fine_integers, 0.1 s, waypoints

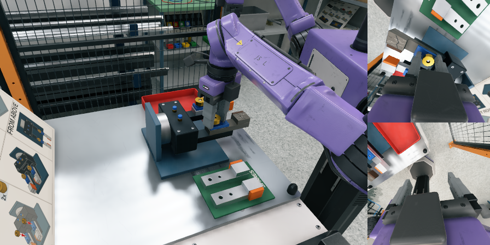R 378 -192 235, 0 0 -100, 0 -100 0, 94. L 447 120 115, 0 0 -100, 77 64 0, 38. Base. Camera 565 640 502, -6 -79 -61, -100 4 5
37828,-19211,23455,-31407,-26,-15,9400,44739,12028,11544,-13271,-28470,-34,3779,0,0,0

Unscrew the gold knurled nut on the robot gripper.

37769,-19322,23426,-31408,-25,-15,9400,44704,12041,11585,-18822,-25128,-7,3879,15,-1,-7
